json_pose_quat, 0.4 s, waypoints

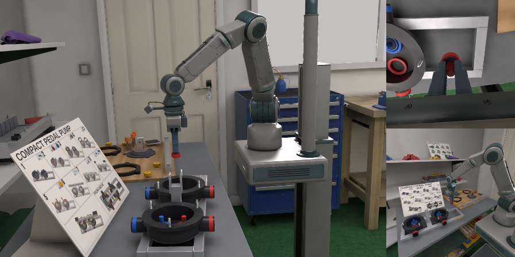R 435 263 1021, 0 -1 -100, -4 -100 1, 11. Base. Camera 434 1627 1399, -5 -97 -22, -100 6 -4
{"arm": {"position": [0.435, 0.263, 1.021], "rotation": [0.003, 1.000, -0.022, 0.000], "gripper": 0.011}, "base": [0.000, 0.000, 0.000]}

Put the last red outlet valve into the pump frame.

{"arm": {"position": [0.404, 0.392, 0.996], "rotation": [0.001, 1.000, -0.022, 0.000], "gripper": 0.000}}
